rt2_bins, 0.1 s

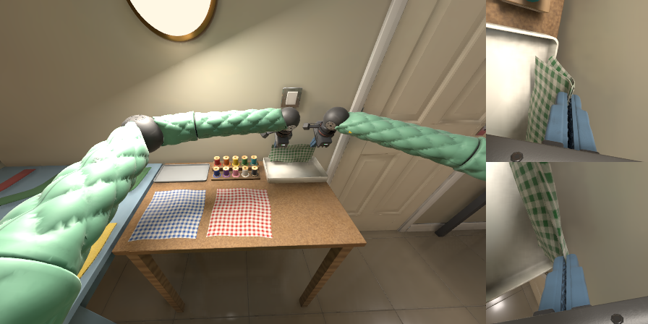R 850 -387 133, 54 0 -84, 84 -1 54, 2. L 852 -203 134, 54 0 -84, 84 -1 54, 2. Base. Camera 152 -9 536, 81 -3 -58, -4 -100 0

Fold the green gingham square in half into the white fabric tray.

0 129 128 126 128 128 128 249 129 128 126 128 128 128 255 128 128 128
